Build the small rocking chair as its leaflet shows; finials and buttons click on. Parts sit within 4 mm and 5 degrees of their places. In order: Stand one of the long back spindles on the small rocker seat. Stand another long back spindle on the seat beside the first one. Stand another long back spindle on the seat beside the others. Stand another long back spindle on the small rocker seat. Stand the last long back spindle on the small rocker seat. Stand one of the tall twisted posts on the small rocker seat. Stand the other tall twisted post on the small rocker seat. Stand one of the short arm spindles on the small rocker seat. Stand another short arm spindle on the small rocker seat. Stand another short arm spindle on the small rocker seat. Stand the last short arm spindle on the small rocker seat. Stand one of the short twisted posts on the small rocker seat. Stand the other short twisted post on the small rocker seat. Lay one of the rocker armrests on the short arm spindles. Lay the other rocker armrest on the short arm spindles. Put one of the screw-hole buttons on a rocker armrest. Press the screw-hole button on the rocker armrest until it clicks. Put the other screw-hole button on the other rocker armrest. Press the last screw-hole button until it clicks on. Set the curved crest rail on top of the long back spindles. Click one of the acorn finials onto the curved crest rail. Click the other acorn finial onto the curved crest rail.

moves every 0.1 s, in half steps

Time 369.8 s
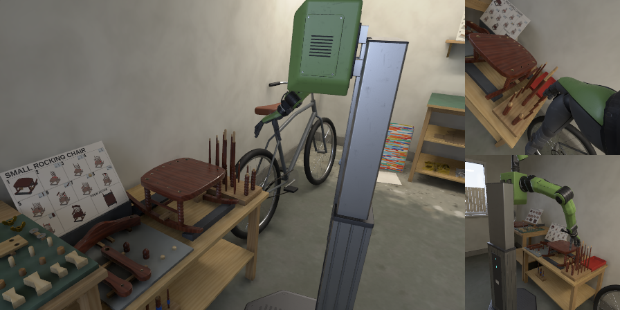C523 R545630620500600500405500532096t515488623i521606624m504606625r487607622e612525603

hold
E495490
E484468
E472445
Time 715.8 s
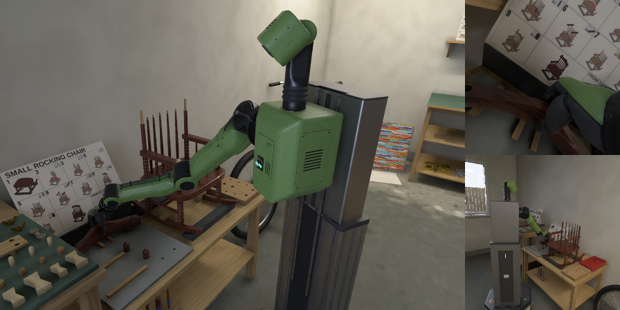C523 R369699515500600500416500554026t515525625i524566625m506567625r490540566e461630507

Rt504534487i498483495m499484494
Rm499484494r500500497
Rr500500497
Rm500484493
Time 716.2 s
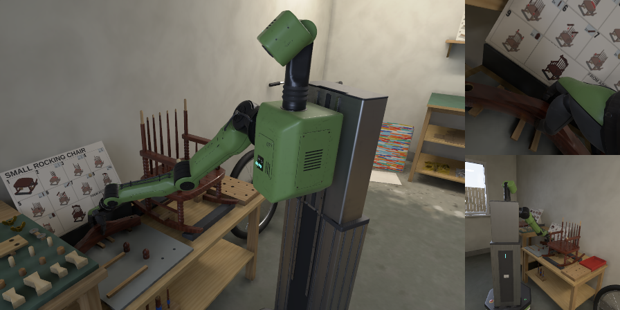C523 R369699515500600500415500553023t515527624i524565625m506565625r490541561e461630507

Rr500500497
hold
Ri498483494r500501497
R500500500
hold
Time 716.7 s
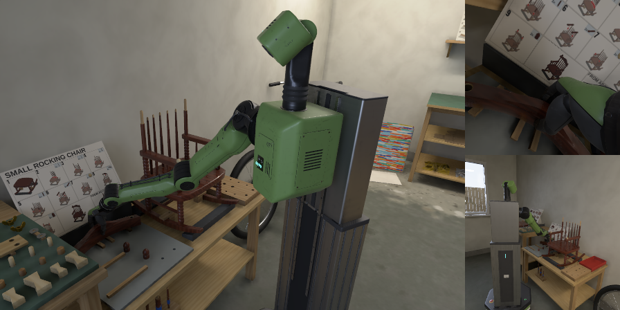C523 R369699515500600500416500554023t516527624i525565625m507565625r490541557e461630507

R500500502r500501498
hold
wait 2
R500474500502502500500
R500446498504502500500
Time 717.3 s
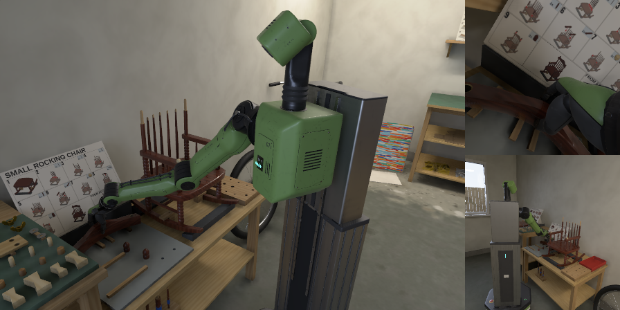C523 R369696516500600501416499554023t516527624i525565625m507565625r490542556e462630508

R498424496506502502500
R500414494506504500500
R496402490506504500500
R492394484504504498500
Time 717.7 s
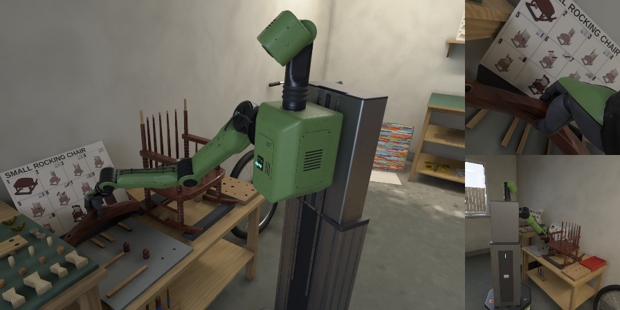C523 R369680515499600505417496556023t516527624i525565625m507565625r490542556e463629513

R489388480504504498500
R489386478502502496500
R487388472
R487390470
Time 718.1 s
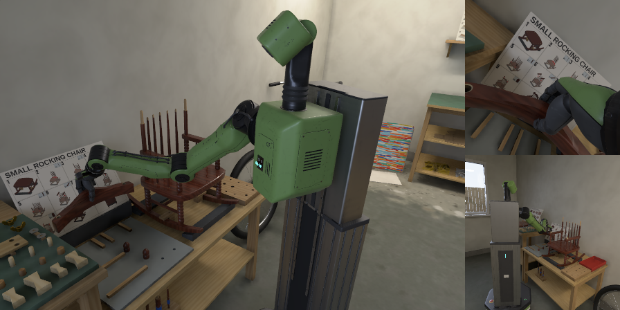C523 R366654510501600507418497557023t516527624i525565625m507565625r490542556e457624512

R487392464498496498500
R487394460496492498500t504533487r500501500
R485396452494488498500
R486400446494486498500
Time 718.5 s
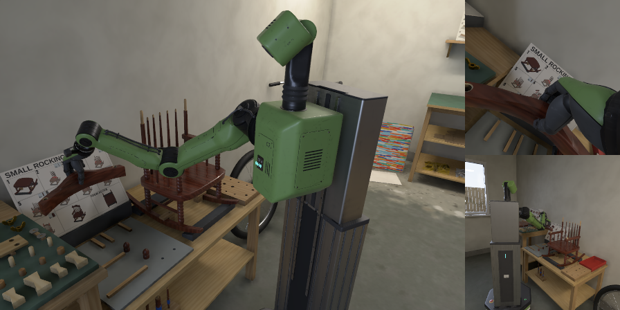C523 R364634502502600505415499553023t516527624i525565625m507565625r490543556e449616506

R488404442494482500500
R488404440494480500500
R490406438494478500500
R492406434494476500500
